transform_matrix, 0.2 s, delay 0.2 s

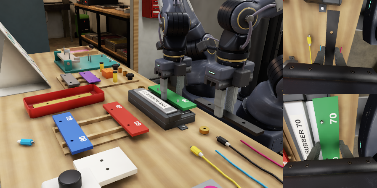R 327 -13 911, 0 0 -100, -100 -2 0, 50. L 334 216 958, -1 0 -100, -100 -2 1, 25. Base. Camera 786 613 1243, -44 -80 -40, -88 48 1
right matrix: 0.024 -1.000 -0.003 0.327 -1.000 -0.024 0.000 -0.013 0.000 0.003 -1.000 0.911; gripper: 0.050
left matrix: 0.021 -1.000 -0.005 0.334 -1.000 -0.021 -0.001 0.216 0.000 0.005 -1.000 0.958; gripper: 0.025
base: 0.000 0.000 0.000

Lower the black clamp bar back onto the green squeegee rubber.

right matrix: 0.024 -1.000 -0.004 0.327 -1.000 -0.024 -0.001 -0.012 0.001 0.004 -1.000 0.903; gripper: 0.040
left matrix: 0.021 -1.000 -0.005 0.334 -1.000 -0.021 0.001 0.216 -0.001 0.005 -1.000 0.959; gripper: 0.000
